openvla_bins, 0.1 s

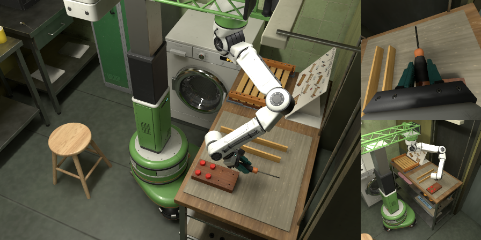R 306 219 1632, 71 56 42, -33 80 -51, 33. Base. Camera 2311, -1 -68 -73

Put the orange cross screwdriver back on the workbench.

132 141 130 121 130 134 0 128 128 128
